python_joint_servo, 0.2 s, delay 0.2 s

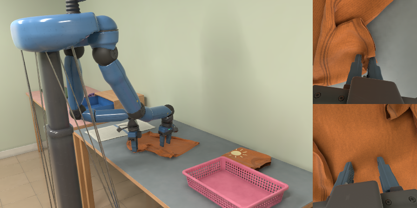R joints -23 25 56 10 -79 -82, 522 18 16, -4 17 -98, 97 24 0, 49. L joints -32 -10 100 0 -90 -12, 329 62 14, 0 0 -100, -69 -72 0, 15. Torso joints 774. Base. Camera -481 -1525 759, 51 82 -25, 84 -54 -6
right.servo_j([-0.408, 0.428, 0.982, 0.178, -1.381, -1.434])
right.gripper.move(0.049)
left.servo_j([-0.553, -0.166, 1.739, -0.002, -1.577, -0.214])
left.gripper.move(0.015)
torso.move(0.774)
base.move(0.000, 0.000, 0.000)

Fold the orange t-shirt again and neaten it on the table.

right.servo_j([-0.408, 0.431, 0.965, 0.181, -1.368, -1.437])
left.servo_j([-0.534, -0.161, 1.726, -0.006, -1.570, -0.233])
left.gripper.move(0.006)
